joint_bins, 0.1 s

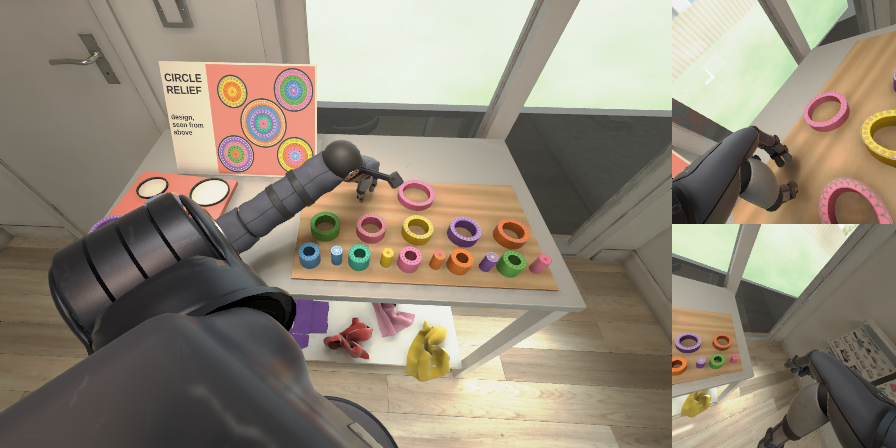R joints 91 35 -64 117 -115 105 -108, 499 -101 348, 0 0 -100, 100 0 0, 96, tips 15 -12 123, 21 106 124, 4 106 125, -13 107 122, -28 104 102. L joints 3 39 2 114 19 -79 35, 503 406 69, 7 4 -100, -92 -38 -7, 26, tips 15 -26 124, 24 -67 126, 7 -67 125, -10 -40 66, -21 -39 60. Torso joints 706. Base. Head 49 52. Camera 100 57 610, 40 47 -79, 76 -66 0

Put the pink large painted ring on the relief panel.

128 128 128 128 128 128 128 255 128 128 128 128 128 128 128 128 128 128 128 128 128 128 128 143 123 116 118 127 129 123 71 128 128 128 128 128 128 128 128 128 128 128 128 128 128 128 128 128 128 128 128 128
